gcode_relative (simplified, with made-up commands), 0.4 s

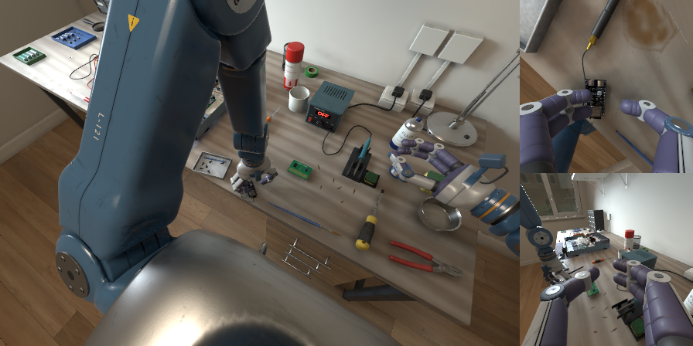R 517 -79 240, 41 90 -17, 91 -41 0, 19, tips 0 -18 145, 12 17 147, -12 18 147. L 392 214 10, 0 0 -100, 77 -64 0, 36, tips 0 27 129, 12 -26 131, -12 -26 131. Camera 135 36 606, 44 27 -86, 52 -86 -1

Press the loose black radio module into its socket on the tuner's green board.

T1 G91 G1 X0.0 Y0.0 Z0.0 A0.0 B0.0 C0.0 S18.9
T2 G91 G1 X-7.0 Y6.3 Z-3.4 A0.0 B0.0 C0.0 S35.7
